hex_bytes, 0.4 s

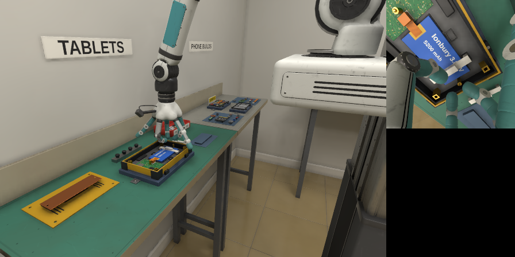R -91 333 771, 0 100 0, 46 0 89, 31, tips 0 -20 132, 110 -36 132, 16 20 138, -13 22 138, -112 -37 130. Base. Camera 401, 0 35 94, 100 -1 0

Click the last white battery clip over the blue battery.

896C297D9800800800D7C8008008008008008007E17D47D580B7CA7CF800800800800800800
